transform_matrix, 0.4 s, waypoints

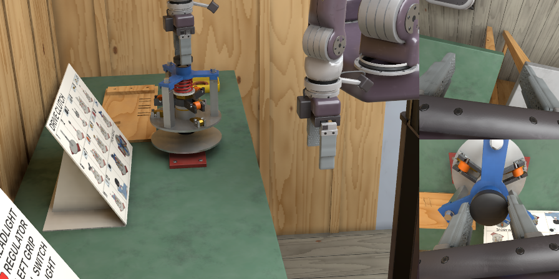R 467 -255 270, 0 0 -100, -19 98 0, 51. L 230 330 250, 0 0 -100, 0 100 0, 94. Base. Camera 539 1545 856, -7 -90 -42, -100 9 -3
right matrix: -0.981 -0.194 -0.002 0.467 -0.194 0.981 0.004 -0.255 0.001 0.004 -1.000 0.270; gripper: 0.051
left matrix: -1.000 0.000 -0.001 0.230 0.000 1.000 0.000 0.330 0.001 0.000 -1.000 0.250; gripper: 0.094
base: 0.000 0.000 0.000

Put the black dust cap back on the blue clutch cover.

right matrix: -0.981 -0.194 -0.004 0.468 -0.194 0.981 0.005 -0.254 0.003 0.006 -1.000 0.256; gripper: 0.041
left matrix: -1.000 0.000 -0.002 0.230 0.000 1.000 0.000 0.329 0.002 0.000 -1.000 0.250
